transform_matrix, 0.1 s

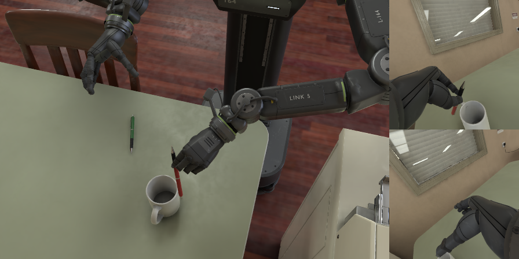R 503 -233 1083, 72 57 -40, 61 -79 -4, 81, tips 13 -10 103, 18 89 104, 3 90 105, -11 90 102, -24 88 86. L 589 -71 945, 26 -55 -80, -88 20 -42, 1, tips 12 -27 105, 14 -44 106, 5 -36 60, -8 -34 53, -18 -33 47. Camera 930 98 1652, -52 -18 -83, -28 96 -3
right matrix: 0.335 0.613 0.716 0.503 0.217 -0.789 0.574 -0.233 0.917 -0.037 -0.398 1.083; gripper: 0.081; thumb: 0.013 -0.010 0.103; index: 0.018 0.089 0.104; middle: 0.003 0.090 0.105; ring: -0.011 0.090 0.102; little: -0.024 0.088 0.086
left matrix: -0.393 -0.882 0.259 0.589 -0.813 0.202 -0.546 -0.071 0.429 -0.425 -0.797 0.945; gripper: 0.001; thumb: 0.012 -0.027 0.105; index: 0.014 -0.044 0.106; middle: 0.005 -0.036 0.060; ring: -0.008 -0.034 0.053; little: -0.018 -0.033 0.047

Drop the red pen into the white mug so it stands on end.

right matrix: 0.334 0.613 0.716 0.502 0.218 -0.789 0.575 -0.233 0.917 -0.036 -0.397 1.083
left matrix: -0.166 -0.980 0.109 0.606 -0.763 0.057 -0.643 -0.096 0.624 -0.190 -0.758 0.960; gripper: 0.000; thumb: 0.013 -0.032 0.103; index: 0.014 -0.043 0.105; middle: 0.005 -0.037 0.060; little: -0.018 -0.033 0.048
